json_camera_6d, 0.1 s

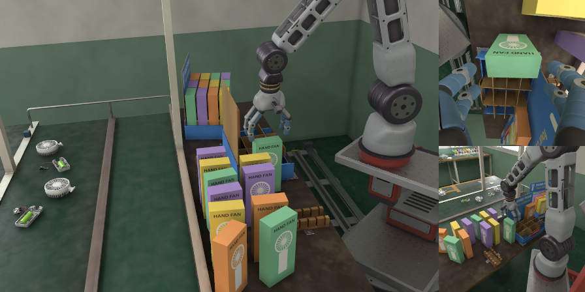R 152 -47 1373, 1 82 57, -96 17 -22, 98, tips 18 -57 147, 18 57 147, -18 57 147, -18 -57 147. Base. Camera 834, -4 -88 -47
{"arm": {"position": [0.152, -0.047, 1.373], "rotation": [0.276, 0.540, -0.795, -0.961, 0.167, -0.220], "gripper": 0.098, "thumb": [0.018, -0.057, 0.147], "index": [0.018, 0.057, 0.147], "middle": [-0.018, 0.057, 0.147], "ring": [-0.018, -0.057, 0.147]}, "base": [0.000, 0.000, 0.000]}

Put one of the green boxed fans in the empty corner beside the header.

{"arm": {"position": [0.154, -0.038, 1.370], "rotation": [0.236, 0.540, -0.808, -0.972, 0.146, -0.186], "gripper": 0.099, "thumb": [0.018, -0.058, 0.147], "index": [0.018, 0.057, 0.147], "middle": [-0.018, 0.057, 0.147], "ring": [-0.018, -0.057, 0.147]}, "base": [0.000, 0.000, 0.000]}
